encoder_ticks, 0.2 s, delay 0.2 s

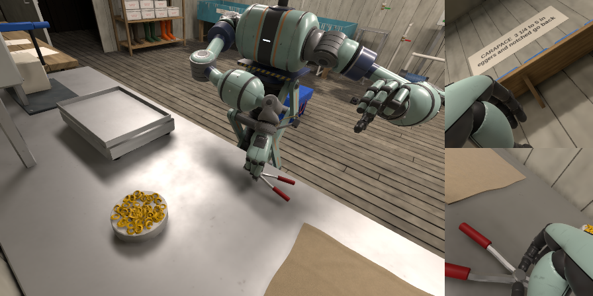R joints 76 -16 -94 73 -140 76 -98, 495 258 36, -1 4 -100, 97 25 1, 7, tips 17 31 107, 18 61 108, 6 45 63, -10 43 56. L joints -43 68 48 126 -42 -14 117, 517 449 336, 94 -10 -34, -33 3 -94, 30, tips 15 -24 125, 24 -69 125, 6 -69 125, -10 -41 66. Torso joints 435. Camera 986 468 532, -64 -47 -61, -64 77 8
2912,1867,976,2878,453,2911,935,7,17,31,107,18,61,108,6,45,63,-10,43,56,1561,2822,2589,3477,1574,1885,3377,30,15,-24,125,24,-69,125,6,-69,125,-10,-41,66,435

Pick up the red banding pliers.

2925,1910,1002,2937,459,2938,927,0,18,41,101,20,49,102,6,45,63,-10,43,56,1562,2821,2588,3476,1573,1886,3378,30,15,-24,125,24,-69,126,6,-69,125,-10,-41,66,435
